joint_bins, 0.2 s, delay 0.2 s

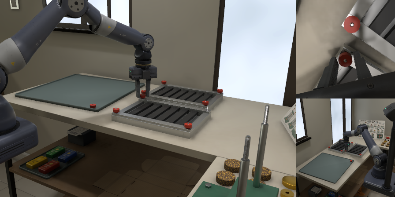R joints 26 58 54 0 68 -76, 594 -257 51, 0 0 -100, 77 -63 0, 32. Torso joints 511. Base. Camera -505 -889 445, 83 46 -31, 49 -87 1

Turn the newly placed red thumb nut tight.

128 128 128 128 128 92 44 128 128 128 128
